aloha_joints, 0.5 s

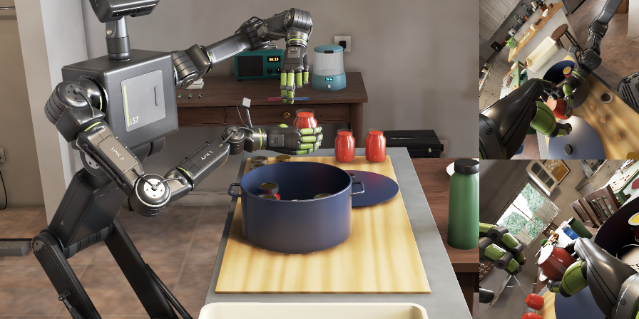R joints 46 -2 -71 94 -18 -41 145, 466 268 1027, 14 99 -8, 99 -14 0, 52, tips 16 13 124, 21 80 125, 4 81 125, -12 82 122, -28 84 109. L joints 131 74 -111 108 125 -72 -32, 401 280 1114, 1 -1 -100, -42 91 -1, 62, tips 15 -8 124, 24 -85 126, 7 -85 126, -10 -40 66, -21 -39 59. Torso joints 411. Base. Camera 1488 -1437 1634, -56 76 -33, 81 58 -5
[2.289, 1.299, -1.939, 1.886, 2.189, -1.263, -0.566, 0.65, 0.015, -0.008, 0.124, 0.024, -0.085, 0.126, 0.007, -0.085, 0.126, -0.010, -0.040, 0.066, -0.021, -0.039, 0.059, 0.799, -0.036, -1.234, 1.638, -0.306, -0.723, 2.527, 0.55, 0.016, 0.013, 0.124, 0.021, 0.080, 0.125, 0.004, 0.081, 0.125, -0.012, 0.082, 0.122, -0.028, 0.084, 0.109, 0.411, 0.000, 0.000, 0.000]

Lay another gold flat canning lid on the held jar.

[2.123, 1.524, -1.994, 1.987, 2.228, -1.382, -1.117, 0.65, 0.015, -0.008, 0.124, 0.024, -0.085, 0.126, 0.007, -0.085, 0.125, -0.010, -0.040, 0.066, -0.021, -0.040, 0.059, 0.803, -0.035, -1.233, 1.641, -0.300, -0.726, 2.524, 0.39, 0.016, 0.050, 0.114, 0.021, 0.060, 0.122, 0.004, 0.071, 0.123, -0.013, 0.077, 0.121, -0.027, 0.081, 0.109, 0.410, 0.000, 0.000, 0.000]
